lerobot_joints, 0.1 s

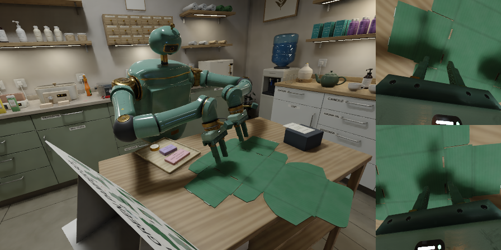R joints 87 30 -76 103 94 -108 -85, 576 -107 57, 33 5 -94, 13 -99 0, 45. L joints 95 30 -86 108 97 -108 -61, 552 103 59, 34 3 -94, 12 -99 1, 45. Torso joints 208. Camera 922 -598 444, -68 63 -38, 70 72 -5
{"right_j1.pos": 87.2, "right_j2.pos": 30.2, "right_j3.pos": -75.6, "right_j4.pos": 102.6, "right_j5.pos": 94.4, "right_j6.pos": -108.1, "right_j7.pos": -84.6, "right_grip.pos": 41, "left_j1.pos": 94.7, "left_j2.pos": 29.9, "left_j3.pos": -85.8, "left_j4.pos": 107.5, "left_j5.pos": 96.8, "left_j6.pos": -108.2, "left_j7.pos": -61.1, "left_grip.pos": 41, "t1.pos": 207.6}

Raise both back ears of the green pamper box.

{"right_j1.pos": 87.7, "right_j2.pos": 29.4, "right_j3.pos": -72.6, "right_j4.pos": 92.4, "right_j5.pos": 94.4, "right_j6.pos": -105.4, "right_j7.pos": -92.8, "right_grip.pos": 52, "left_j1.pos": 93.5, "left_j2.pos": 28.9, "left_j3.pos": -81.6, "left_j4.pos": 96.5, "left_j5.pos": 95.5, "left_j6.pos": -104.0, "left_j7.pos": -76.0, "left_grip.pos": 52, "t1.pos": 207.5}
